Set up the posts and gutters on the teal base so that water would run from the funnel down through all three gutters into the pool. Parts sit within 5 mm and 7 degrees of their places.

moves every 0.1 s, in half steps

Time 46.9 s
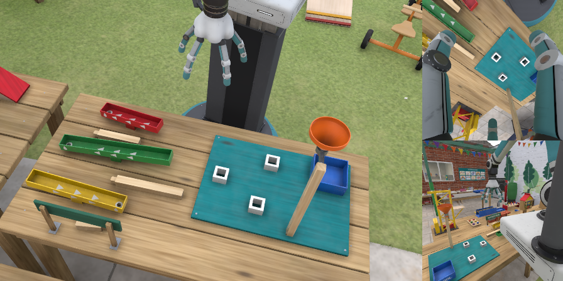C552 R511684461500600500590500455158t500410647i585472647m553573647r447573647l415472647e531573548

R498498504t500501500i498501500m499499500r501499500l497499499
Rt500505500i494502501m496495501r504495501l485495491
Rt500527507i484505504m493490503r512483505l484495491
Rt500533507i484505504m492489503r512483505l486495491
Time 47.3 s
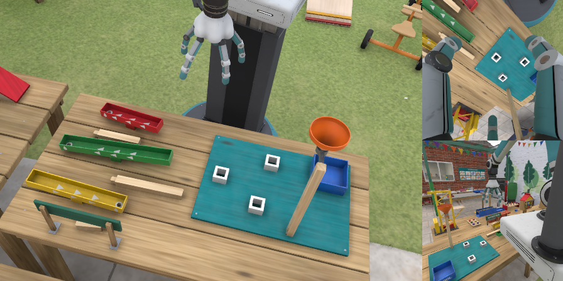C552 R511684461500600501590501455139t500426651i575475649m548566649r454563650l401468640e531573548

Rt500533505i485505503m493490502r512483504l487496490
Rt500537498i489504501m494492501r510486502l489497492
Rt500539491i492503500m495493500r508490500l492498494
Rt500537486i493502499m496494499r505493499
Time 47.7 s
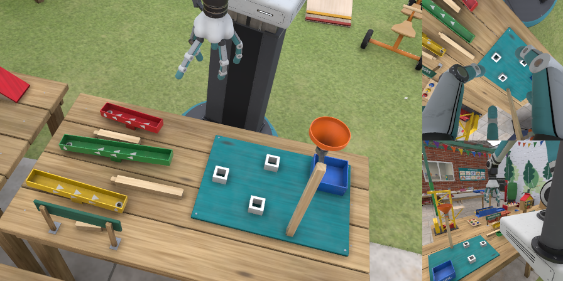C552 R511684461500600501590501455085t500474648i562480651m540556650r466547652l389464631e531573548

Rt500534479i494502499m496494499r504495498
Rt500530475i494502499m496494499r504495498l500500499
Rt500523479i494502499m496494499r504495498
Rt500518484i494502498m496495498r504494498
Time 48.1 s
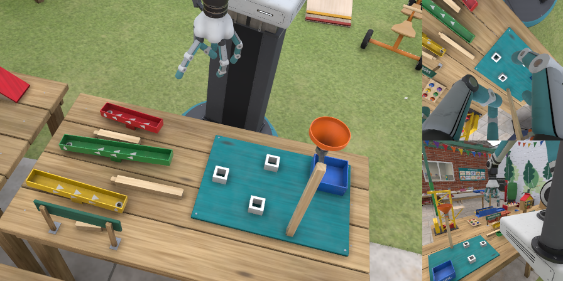C552 R511684461500600501590501455064t500511621i554482649m535548648r471540650l390464630e531573548

Rt500515488i495502498m496495498r504495498
Rt500514488i495501498r503495498
Rt500510489r502497498
Rt500506490
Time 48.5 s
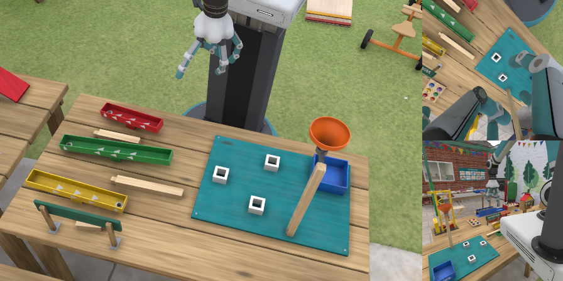C552 R511684461500600501590501455067t500527607i549484647m532545647r475535647l390465631e531573548

R498496507t500502492
hold
hold
hold
hold
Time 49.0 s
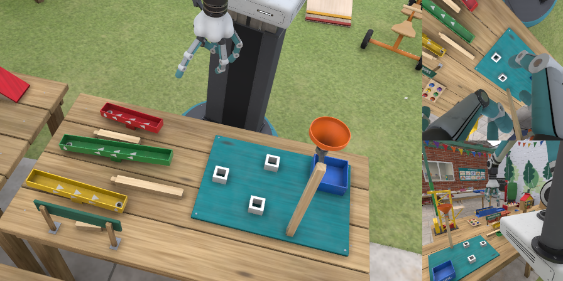C552 R511684462500600501590501455068t500528600i548484647m532545647r475535647l390465631e531573549

B503498500
B510491500
B520482500
B530474500
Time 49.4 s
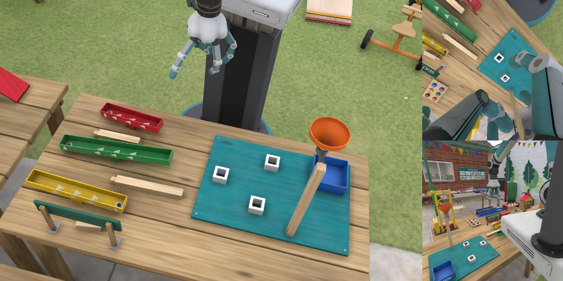C552 R504684459499600500590501455068t500528600i548484647m532545647r475535647l390465631e526573547

B538467500
B543462500
B547459500
B548458500
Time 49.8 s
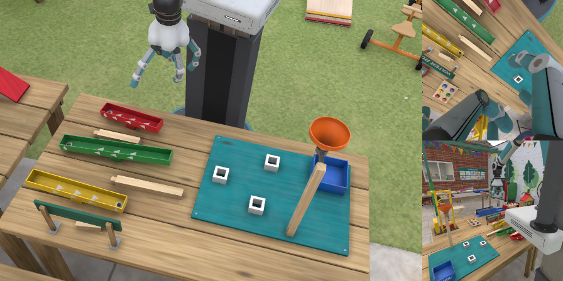C552 R480684449500600500590500455068t500528600i548484647m532545647r475535647l390465631e505573538

B547459500
B544462500
B539466500
B532472500
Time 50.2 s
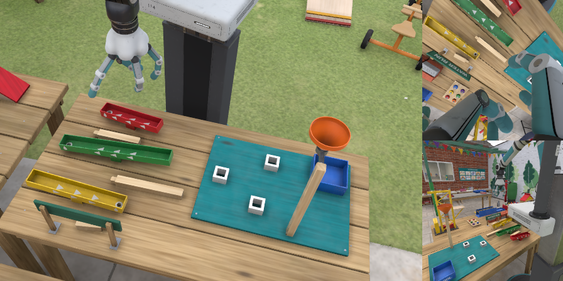C552 R458684440500600501590500455068t500528600i548484647m532544647r475535647l390465631e481573528

B523480499
B514488499
hold
hold
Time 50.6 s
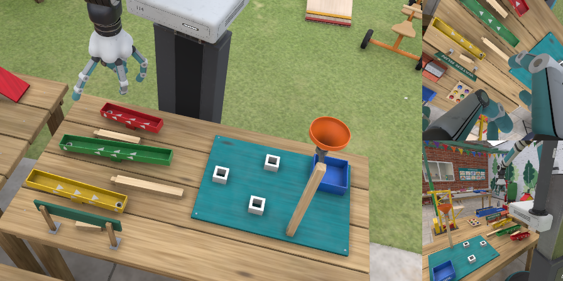C552 R452684438500600500589500455068t500528600i548484647m532544647r475535647l390465631e473573525

hold
hold
hold
hold
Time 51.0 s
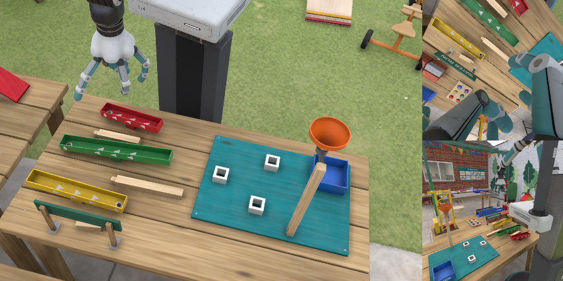C552 R452684438500600501589501455068t500528600i548484647m532544647r475535647l390465631e473573525

hold
hold
R495520497504502492500
R489546486509504485500
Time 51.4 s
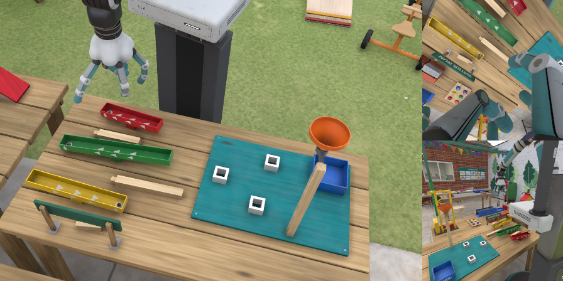C552 R452687437503600503589498454068t500528600i548484647m532544647r475535647l390465631e472573523

R480574475511504478500
R476590470512504473500
R472602471509506470500
R469606471506508469500
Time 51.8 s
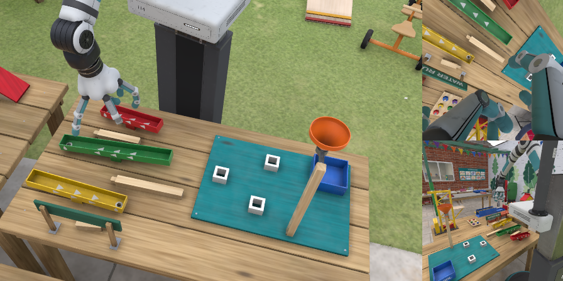C552 R447707430523597510585485450068t500528600i548484647m532544647r475535647l390465631e463584503

R470608475503508469500
R470608478502508470500
R467608481499510470500
R465608482499510470500
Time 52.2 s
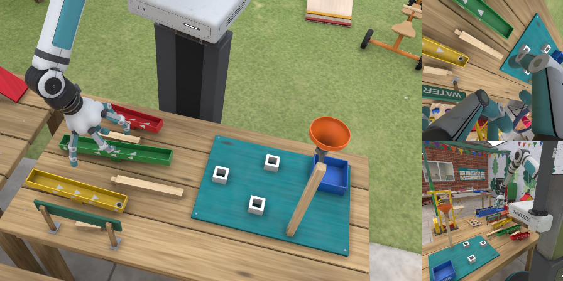C552 R441731425545588510576467445068t500528600i548484647m532544647r475535647l390465631e448602487

R465610482496510473500
R467608481494510474500
R467606478492510478500
R470604478493510482500
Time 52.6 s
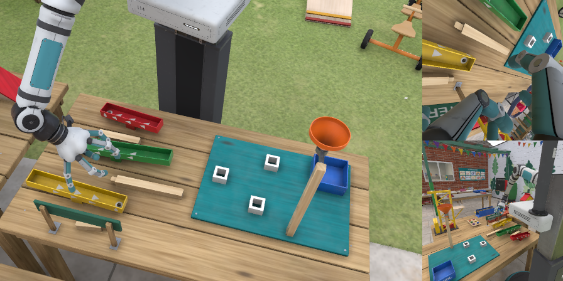C552 R435754420562579504565452441068t500528600i548484647m532544647r475535647l390465631e435628478

R475590482494508487500
R482572484495504491500
R488552489
R494536492499502498500
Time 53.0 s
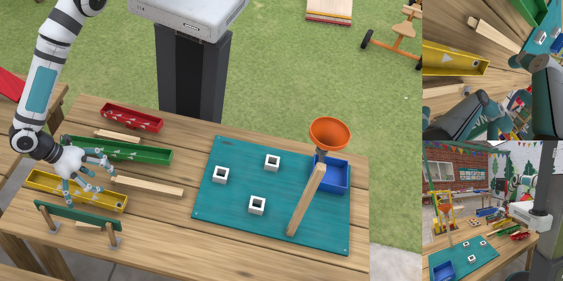C552 R431768416566575501560447440068t500528600i548484647m532544647r475535647l390465631e430648476

R498518497
hold
hold
hold
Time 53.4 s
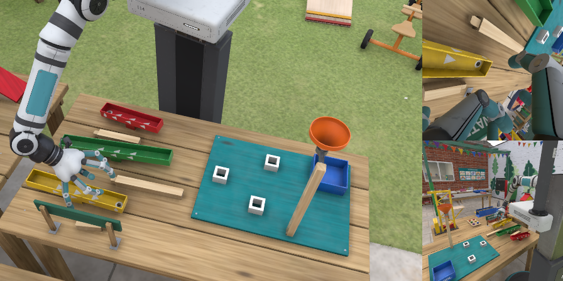C552 R431770416567575500560447440068t500528600i548484647m532544647r475535647l390465631e429651476

hold
hold
R501498502
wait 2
R501498502
hold
R500500500
R499514496
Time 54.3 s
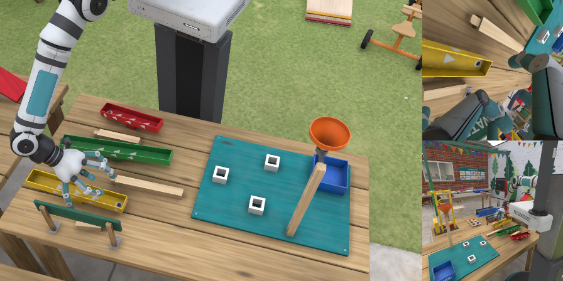C552 R431771415566575500560447440068t500528600i548484647m532544647r475535647l390465631e430651476

R500530490
R496538485
R493538485
R494530489
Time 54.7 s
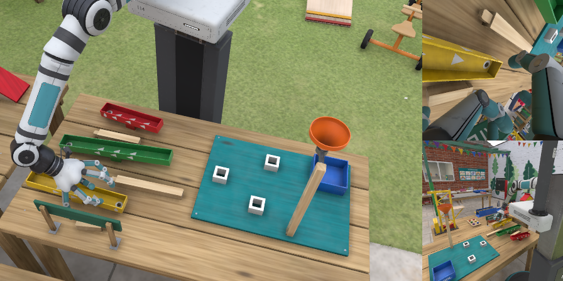C552 R431779412567575501560447440068t500528600i548484647m532544647r475535647l390465631e430662475

R497522493
R498522497
R498526501
R500524503
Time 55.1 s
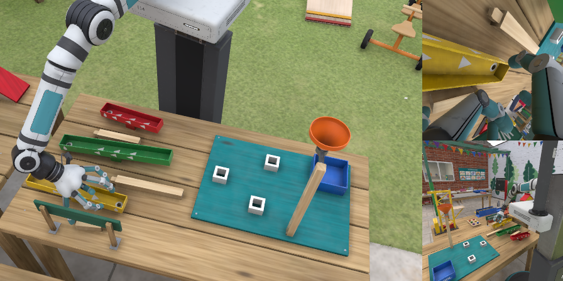C552 R430784411567575501560447440068t500528600i548484647m532544647r475535647l390465631e431670476

R500518503
R504508502498500501500
R512502503
R521498501
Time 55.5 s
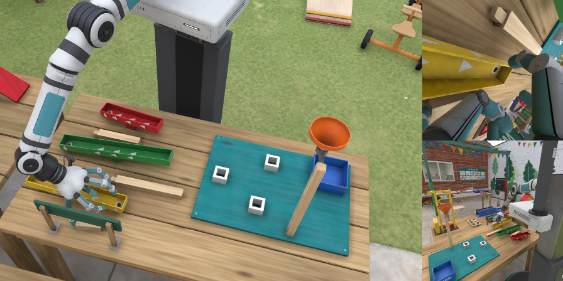C552 R432786411566575500560447440068t500528600i548484647m532544647r475535647l390465631e431671476

R528500500
R537498498
R544496498
R548498500
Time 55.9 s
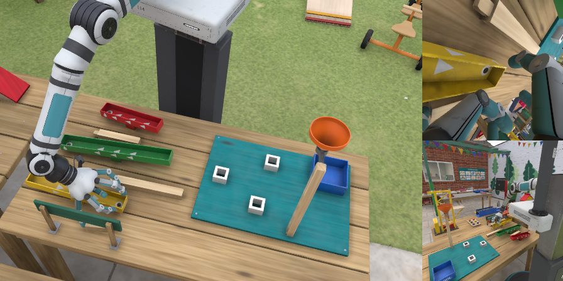C552 R440786411566575500560447440068t500528600i548484647m532544647r475535647l390465631e434667473

R550498498
R548498500
R547496498
R547496498
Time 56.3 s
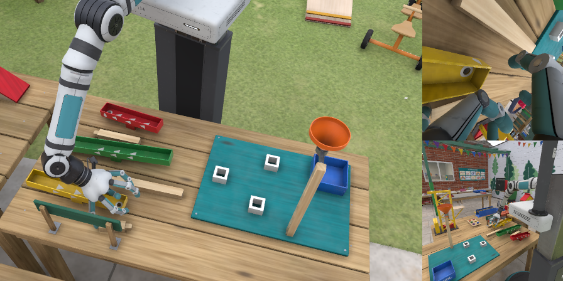C552 R450786410566575500560447440068t500528600i548484647m532544647r475535647l390465631e438663470

R548498500
R548498500
R547498501
R546498499
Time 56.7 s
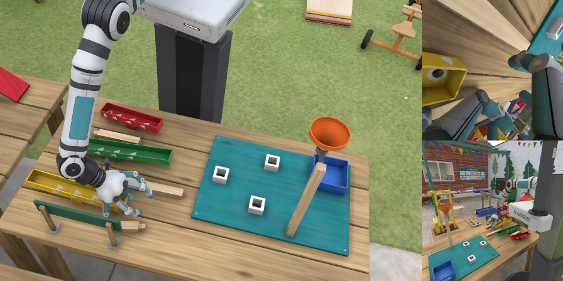C552 R461786409566575500560447440068t500528600i548484647m532544647r475535647l390465631e443659468

R544498498
R537498498
R531496501
R524496501
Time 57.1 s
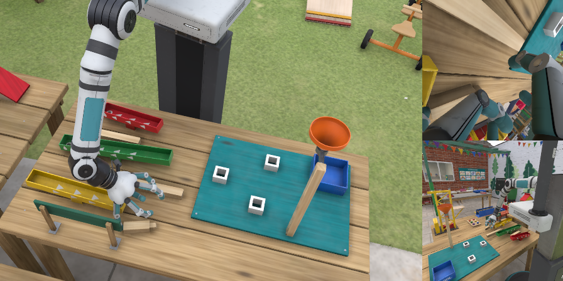C552 R469786409566575500560447440068t500528600i548484647m532544647r475535647l390465631e448657466

R514498502
hold
R497498502
hold
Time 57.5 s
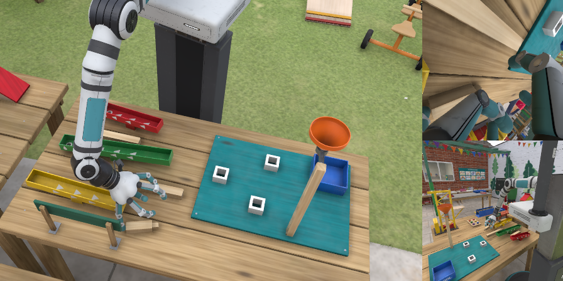C552 R469786409566575500560447440068t500528600i548484647m532544647r475535647l390465631e449657466

hold
hold
R497474502
R495454504498500501500
